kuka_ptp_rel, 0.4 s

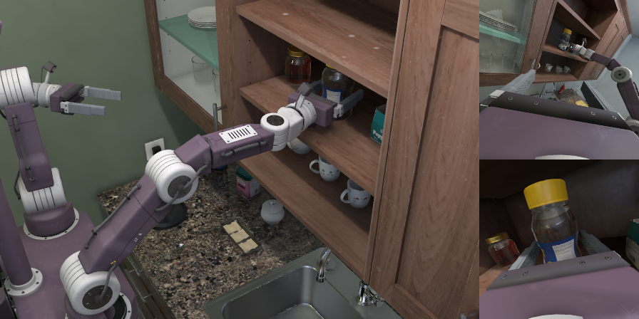R joints 1 41 51 98 17 82, 777 -124 769, 96 28 0, 28 -96 0, 94. L joints 81 -1 126 67 113 58, 299 267 699, 75 -66 -7, -64 -75 16, 110. Torso joints 993. Camera -75 -1086 1446, 41 71 -57, 86 -52 -3

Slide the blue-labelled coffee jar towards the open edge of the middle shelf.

R: PTP_REL {A1 0.00, A2 -0.15, A3 1.43, A4 3.98, A5 0.24, A6 -4.18}
